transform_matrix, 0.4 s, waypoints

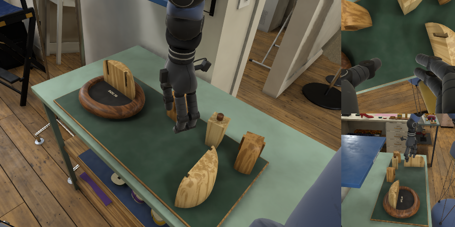R 589 5 173, 1 1 -100, -63 -78 -1, 66, tips 0 -45 176, 15 44 178, -15 44 178. Camera 127 -187 626, 68 30 -67, 46 -89 6
matrix: 0.779 -0.627 0.012 0.589 -0.627 -0.779 0.005 0.005 0.006 -0.011 -1.000 0.173; gripper: 0.066; thumb: 0.000 -0.045 0.176; index: 0.015 0.044 0.178; middle: -0.015 0.044 0.178

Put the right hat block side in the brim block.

matrix: 0.982 -0.191 -0.001 0.511 -0.191 -0.982 0.001 -0.132 -0.001 -0.001 -1.000 0.154; gripper: 0.067
